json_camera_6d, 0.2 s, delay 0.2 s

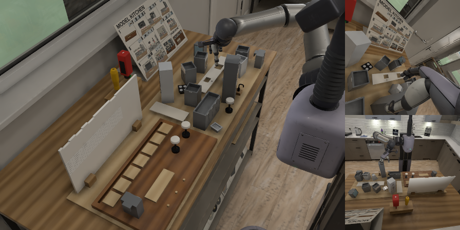R 163 -225 1294, 4 71 70, -9 -70 71, 69, tips 12 -2 105, 20 80 105, 5 80 106, -8 33 55. Base. Camera 993, -4 -72 -69
{"arm": {"position": [0.163, -0.225, 1.294], "rotation": [-0.995, 0.094, -0.037, -0.092, -0.696, 0.712], "gripper": 0.069, "thumb": [0.012, -0.002, 0.105], "index": [0.020, 0.080, 0.105], "middle": [0.005, 0.080, 0.106], "ring": [-0.008, 0.033, 0.055]}, "base": [0.000, 0.000, 0.000]}

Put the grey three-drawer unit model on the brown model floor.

{"arm": {"position": [0.163, -0.225, 1.294], "rotation": [-0.995, 0.094, -0.037, -0.092, -0.696, 0.712], "gripper": 0.069, "thumb": [0.012, -0.001, 0.105], "index": [0.020, 0.080, 0.105], "middle": [0.005, 0.080, 0.106], "ring": [-0.008, 0.033, 0.055]}, "base": [-0.016, -0.119, -0.002]}
